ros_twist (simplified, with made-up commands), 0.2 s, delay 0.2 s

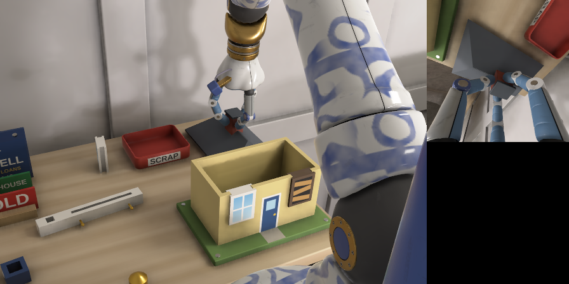R 594 -217 80, 8 -2 -100, 99 -13 8, 21, tips 0 -14 145, 18 9 146, -19 10 146. Camera -135 331 597, 70 -47 -53, -55 -84 2

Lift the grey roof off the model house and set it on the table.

twist: {linear: {x: 0.000, y: 0.000, z: 0.000}, angular: {x: 0.00, y: 0.00, z: 0.00}}
gripper: {position: 0.029}
thumb: {thumb_x: 0.000, thumb_y: -0.014, thumb_z: 0.001}
index: {index_x: 0.015, index_y: 0.008, index_z: -0.002}
middle: {middle_x: -0.014, middle_y: 0.008, middle_z: -0.002}
